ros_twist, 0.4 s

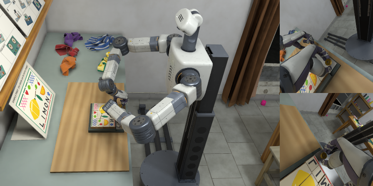R 393 -83 861, 0 1 -100, -89 -46 0, 27, tips 15 26 125, 24 68 125, 6 68 125, -10 40 66, -21 39 59. L 396 87 858, -1 1 -100, 43 91 1, 27, tips 15 -26 124, 24 -68 125, 6 -68 125, -10 -40 66, -22 -40 59. Base. Camera 471 1316 2029, -11 -79 -61, -99 8 7

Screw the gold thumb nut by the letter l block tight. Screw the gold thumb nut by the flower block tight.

right_twist: {linear: {x: -0.002, y: 0.000, z: -0.007}, angular: {x: 0.00, y: 0.01, z: 1.42}}
right_gripper: {position: 0.027}
right_thumb: {thumb_x: 0.000, thumb_y: 0.000, thumb_z: 0.000}
right_index: {index_x: 0.000, index_y: 0.000, index_z: 0.000}
right_middle: {middle_x: 0.000, middle_y: 0.000, middle_z: 0.000}
right_ring: {ring_x: 0.000, ring_y: 0.000, ring_z: 0.000}
right_little: {little_x: 0.000, little_y: 0.000, little_z: 0.000}
left_twist: {linear: {x: -0.005, y: -0.001, z: -0.007}, angular: {x: 0.00, y: 0.00, z: 1.42}}
left_gripper: {position: 0.027}
left_thumb: {thumb_x: 0.000, thumb_y: 0.000, thumb_z: 0.000}
left_index: {index_x: 0.000, index_y: 0.000, index_z: 0.000}
left_middle: {middle_x: 0.000, middle_y: 0.000, middle_z: 0.000}
left_ring: {ring_x: 0.000, ring_y: 0.000, ring_z: 0.000}
left_little: {little_x: 0.000, little_y: 0.000, little_z: 0.000}
cmd_vel: {linear: {x: 0.000, y: 0.000}, angular: {z: 0.000}}
